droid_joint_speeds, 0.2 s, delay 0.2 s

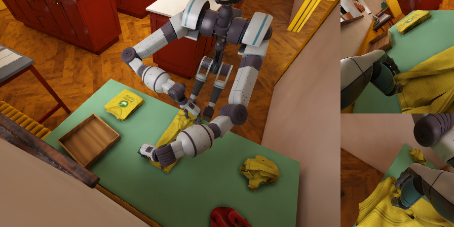R joints 78 41 -78 122 72 -57 -15, 490 42 50, 1 1 -100, 0 100 1, 38, tips 21 29 154, 30 87 155, 6 87 154. L joints 81 10 -51 54 78 -76 -61, 850 -58 35, 0 0 -100, 0 100 0, 38, tips 21 -29 153, 30 -87 154, 6 -87 155. Torso joints 484. Base. Camera 1106 192 974, -51 -26 -82, -49 87 2

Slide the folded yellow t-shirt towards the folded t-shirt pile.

[0.00, -0.08, 0.00, -0.03, -0.04, -0.02, 0.05, 0.68, 0.000, 0.000, 0.000, 0.000, 0.000, 0.000, 0.000, 0.000, 0.000, -0.01, 0.04, 0.01, 0.04, 0.01, -0.02, -0.01, 0.68, 0.000, 0.000, 0.000, 0.000, 0.000, 0.000, 0.000, 0.000, 0.000, 0.000, 0.000, 0.000, 0.00]
